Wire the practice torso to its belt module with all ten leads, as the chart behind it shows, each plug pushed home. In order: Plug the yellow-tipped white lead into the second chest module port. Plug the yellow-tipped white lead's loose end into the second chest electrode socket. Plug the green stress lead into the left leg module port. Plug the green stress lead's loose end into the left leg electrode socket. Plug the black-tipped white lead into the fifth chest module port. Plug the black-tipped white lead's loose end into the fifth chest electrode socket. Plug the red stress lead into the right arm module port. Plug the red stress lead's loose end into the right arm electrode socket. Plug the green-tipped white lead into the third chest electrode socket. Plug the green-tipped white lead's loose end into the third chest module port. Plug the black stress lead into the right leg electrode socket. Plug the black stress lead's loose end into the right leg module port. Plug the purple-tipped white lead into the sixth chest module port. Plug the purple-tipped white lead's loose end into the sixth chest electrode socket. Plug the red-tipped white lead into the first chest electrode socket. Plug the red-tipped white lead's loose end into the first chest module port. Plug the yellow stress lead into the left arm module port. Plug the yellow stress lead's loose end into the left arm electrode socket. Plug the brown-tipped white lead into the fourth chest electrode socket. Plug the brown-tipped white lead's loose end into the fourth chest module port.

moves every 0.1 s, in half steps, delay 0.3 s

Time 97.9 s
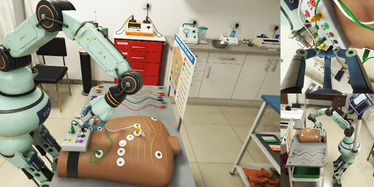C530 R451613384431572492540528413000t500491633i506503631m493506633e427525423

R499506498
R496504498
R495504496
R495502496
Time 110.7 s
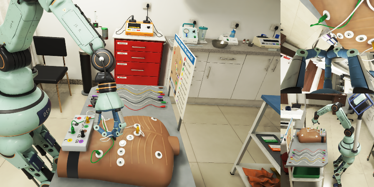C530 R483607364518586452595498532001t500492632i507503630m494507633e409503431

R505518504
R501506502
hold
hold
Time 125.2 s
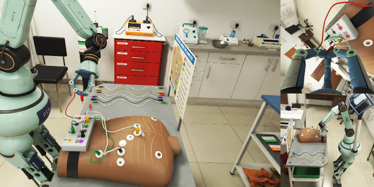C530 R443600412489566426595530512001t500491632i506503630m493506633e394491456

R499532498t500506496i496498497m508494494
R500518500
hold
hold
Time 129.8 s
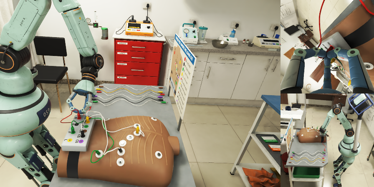C530 R440620410488566426594531512008t500487632i509505630m490506631e410500456

R499452543524492501500
R497464560537488503500
R497482575547486504500
R496502578550484504500
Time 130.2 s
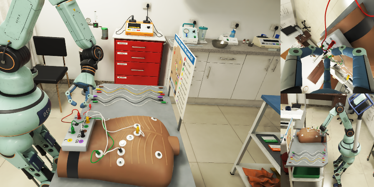C530 R440612415490571431594531517025t500479632i518511632m482510632e402495456

R495514576553484505500i499499500
R495524569554484504500
R498530565556482503500
R497534560554482504500
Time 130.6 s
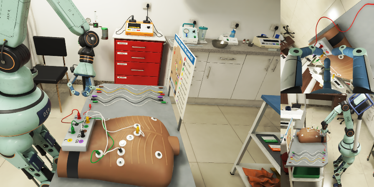C530 R439609432494590457590524537026t500479632i518511632m482510632e387488456

R497540560554484504500
R497548556554484504500
R497556556556484503500
R499562552555484501500
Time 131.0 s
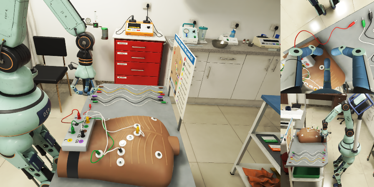C530 R439616447494600494583508555025t500479632i517510632m482510632e385487454

R498570550550484502500
R497572542542488503500
R497568533532492502500
R497558525519496500500
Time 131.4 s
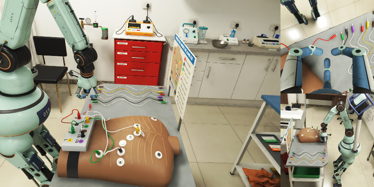C530 R438628460490595531576487564025t500479632i517510632m482510632e398493450

R495550519
R496538512
R497528507
R499514503
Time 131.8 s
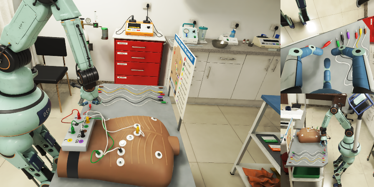C530 R437642467487587548572475565025t500479632i517510632m482510632e416505445

R501504502
hold
hold
hold
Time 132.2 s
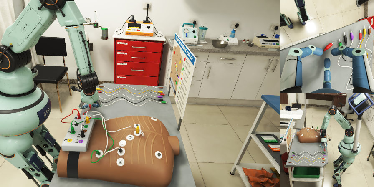C530 R437647468487587548572475565025t500479632i517510632m482510632e421509444

R497508507500498500500
R497516514
R497520514
R497520511
R499518506
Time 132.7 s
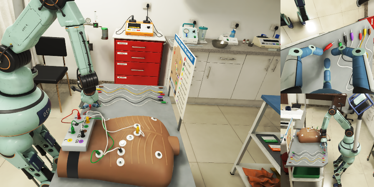C530 R437648469487587548572475565025t500479632i517510632m482510632e421510445

R499516503
hold
hold
R500504500t500504501i496498501m504498501
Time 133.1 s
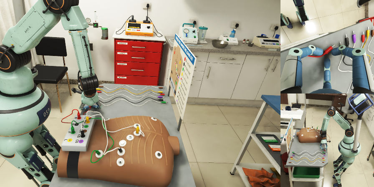C530 R436652472486587548572475565025t500479632i517510632m482510632e424513446

R501504502
R501506502502498499500t500504501i496498500
R501506502t500504500i495497499m504497500
R501508502t500504500i495497499m504497500
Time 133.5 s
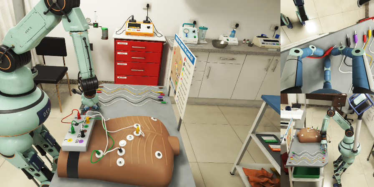C530 R436653472487587548572475565020t500482632i516509633m484510632e425514446

Rt500504500i499500500m504497500
Rt500504500m504497500
Rt500499500m504497500
R503508501i500499500m504497500
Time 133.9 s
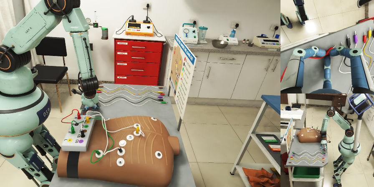C530 R436653472486587548571475566011t500487632i513507632m489507633e426514446

Rt500501499i498498499m502498498
Rt500504498i494497497m504498496
R501508502500500500500
hold
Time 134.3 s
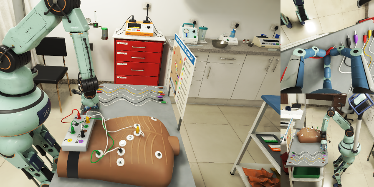C530 R436653472486587548571475566009t500487632i514508632m492505633e426514446

R501506502t500503499i496498499
R500500500
R500492500
R500484500
R499478498t500503498i498499499m504496497
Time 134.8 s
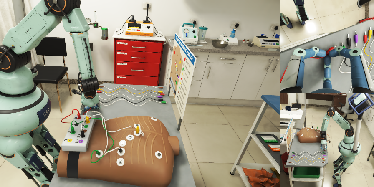C530 R436653471486587548571475566007t500488632i512507630m492505632e426514446

R499476498t500504498i497498499m505496497
R500476500i497498498m506495496
R500480500t500505497i497498498m507495495
R500486500t500506497i497498498
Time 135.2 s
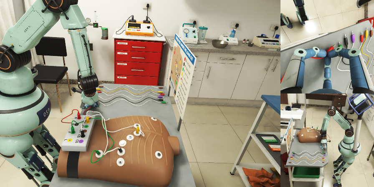C530 R436650471487587548571475566004t500489632i509505630m493505632e423512446

Rt500503499i499500501m504496497
Rt500504498i499500500m505495496
Rt500505497i498499499m506494495
Ri496498498m507494494
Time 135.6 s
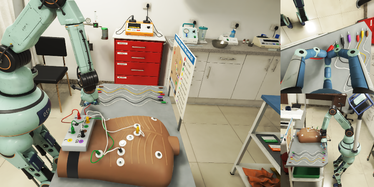C530 R436646471487587548571475566002t500490632i508504629m494506632e420509446

hold
Rt500506497
hold
hold
